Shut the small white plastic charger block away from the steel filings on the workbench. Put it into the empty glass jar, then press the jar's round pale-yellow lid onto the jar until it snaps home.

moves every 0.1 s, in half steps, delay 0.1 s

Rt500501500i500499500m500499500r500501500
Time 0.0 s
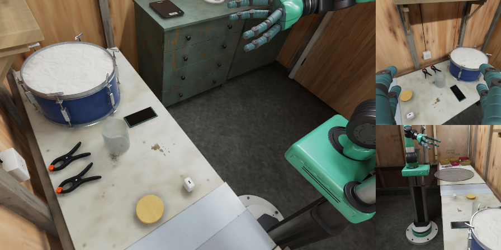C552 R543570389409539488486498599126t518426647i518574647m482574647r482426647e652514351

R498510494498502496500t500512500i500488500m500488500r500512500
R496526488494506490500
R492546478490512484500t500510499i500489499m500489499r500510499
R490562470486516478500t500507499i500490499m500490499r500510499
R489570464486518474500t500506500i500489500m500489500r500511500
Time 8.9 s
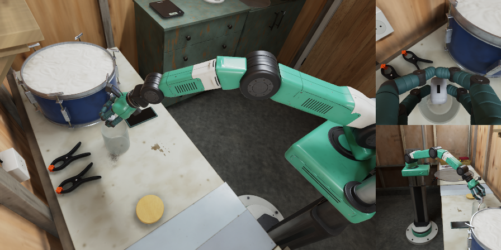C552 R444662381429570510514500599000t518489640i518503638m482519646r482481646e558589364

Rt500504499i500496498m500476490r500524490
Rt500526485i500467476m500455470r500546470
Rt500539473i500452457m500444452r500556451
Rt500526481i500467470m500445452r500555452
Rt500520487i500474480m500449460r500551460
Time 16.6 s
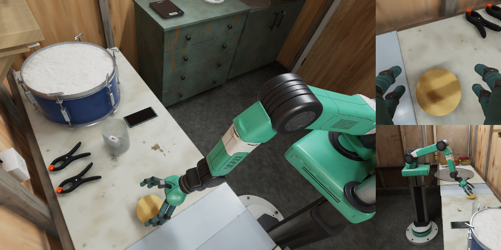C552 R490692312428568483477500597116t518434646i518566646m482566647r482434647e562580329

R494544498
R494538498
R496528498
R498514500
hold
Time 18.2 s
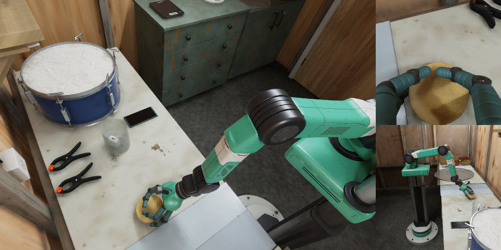C552 R488703312428568483477500597000t518486641i518497633m482554647r482446647e559589328

Ri500552510r500501499
Rm500496499
Rr500504500
Rm500495500
Rr500505500
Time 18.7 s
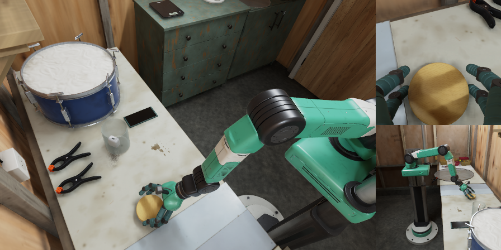C552 R488703312428568483477500597090t518447646i518553647m482556645r482444646e559589328

R498488500m500495501r500506500
R498466502m500494501
R496440508500502500500r500507500
R490418518500504500500m500493501r500507501
R480410534500506500500m500492501
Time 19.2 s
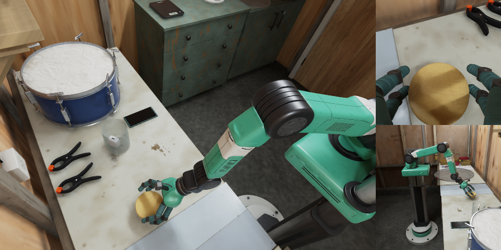C552 R488694313428568484478500598091t518447646i518553647m482556646r482444646e561584329

R475416548500508500500
R467426562500512500500m500492501r500508501
R461438571500514500500m500491502r500509502
R455448579500514500500
R455460585500514500500r500510501
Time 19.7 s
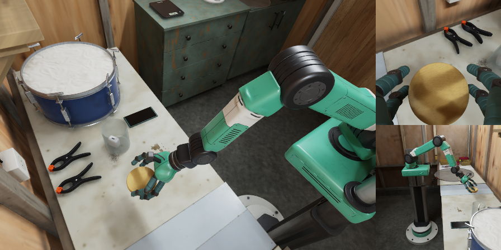C552 R479674328427567491487500599091t518447646i518553647m482555646r482444646e565568338

R453470587500514500500m500490501r500510501
R451478589500516500500r500511501
R451484589500516500500
R451488593500514500500m500489500
R451492591500514500500r500512500
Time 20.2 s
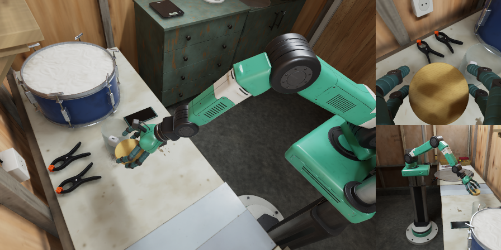C552 R466667352426568501501500600091t518447646i518553647m482556647r482444647e564569350

R453496587500514502500m500488500
R461498573500510502500
R473500554500506500500r500513500
R482500534500504500500m500487501
R492498514r500513501
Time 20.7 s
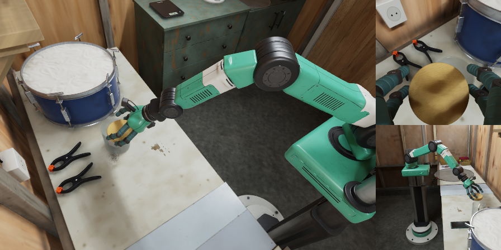C552 R456666371427568507510500599091t518447646i518553647m482555646r482445646e561577360

Rr500514501
Rm500486501
R500500502
hold
Rm500485500r500515500
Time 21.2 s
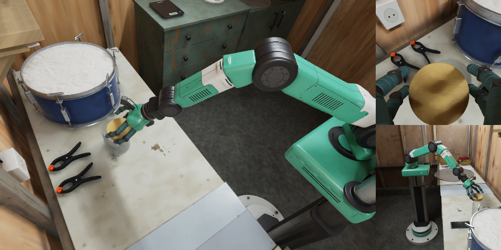C552 R456666372427568508511500599091t518447646i518553647m482555646r482445646e561577361

R500500500500500500500
R492500506m500484500
R480502518500502500500r500516501
R470504530500504500500
R464504535500504500500m500484501r500517501
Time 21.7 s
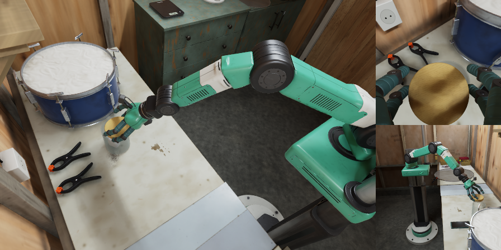C552 R453666375427567509512500599091t518447646i518553647m482555646r482445646e560580361

R466508530
R478516520m500483501
R490522510r500518501
R498522502
R500520500
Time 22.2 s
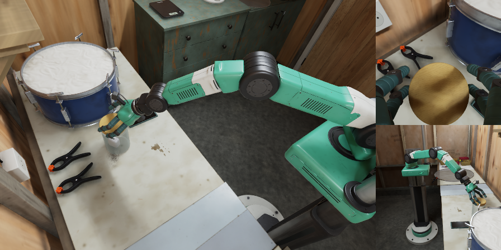C552 R447670380427568510513500599091t518447646i518553647m482555646r482445646e558590364

R500518500m500482500
R500518500r500519500
Rm500481500
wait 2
Rm500480500r500520500
Rt500498500i500502499m500482501r500518500
Rt500489500i500510499m500491503r500509502
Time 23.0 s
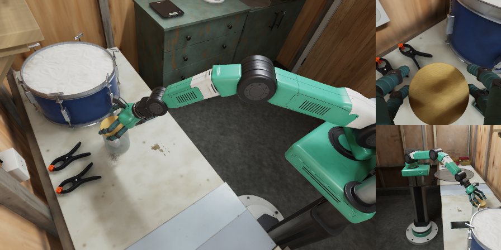C552 R447674380427567510513500599091t518447646i518554647m482555646r482445647e557593365

Ri500510500m500493504r500507503
Rm500494503r500505503
Ri500503500m500496502r500504502
Rm500497501r500503501
Rm500499501r500501501
Rm500501500r500500501
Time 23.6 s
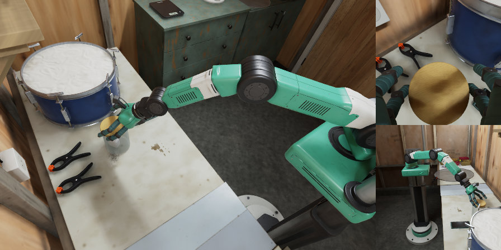C552 R447674380427568510513500599112t518436646i518564647m482557649r482444649e557593365

Rm500502499r500498500
R500490500m500503499r500497499
R500476500m500505498r500495498
R500466500m500505498r500495498
R500468500m500504498r500496498
R498478500m500503499r500497499
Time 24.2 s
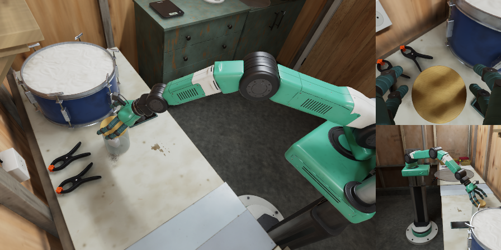C552 R447669380427568510513500599112t518436646i518564647m482562647r482438647e558590364

R500492500
R500498500
hold
Rt500502500i500499500m500498500r500501500
Rt500514500i500488500m500488500r500512500
Rt500513500m500488500
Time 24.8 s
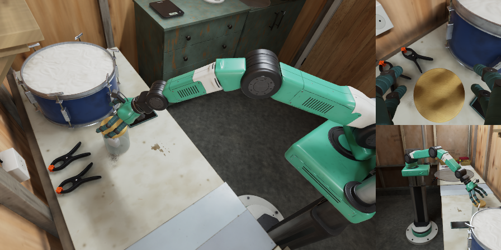C552 R447667380427568510513500599112t518436646i518564647m482564646r482436647e558588364

Ri500488500m500488500r500512500
Rt500504500i500488500m500488500r500512500
Rt500503500i500488500m500488500r500512500
Rt500505500i500488500m500488500r500512500
Rt500507500i500495500m500495500r500505500
